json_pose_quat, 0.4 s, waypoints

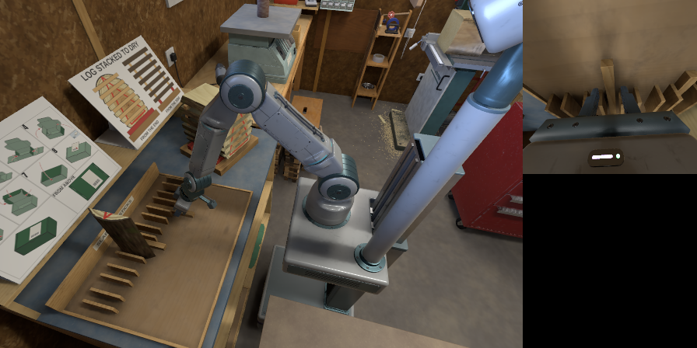R 589 74 42, 47 0 -88, 0 100 0, 40. Base. Camera 173 547 844, 14 -66 -73, -97 -23 2
{"arm": {"position": [0.589, 0.074, 0.042], "rotation": [0.244, 0.001, 0.970, 0.002], "gripper": 0.040}, "base": [0.000, 0.000, 0.000]}

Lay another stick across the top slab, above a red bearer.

{"arm": {"position": [0.596, 0.073, 0.030]}}
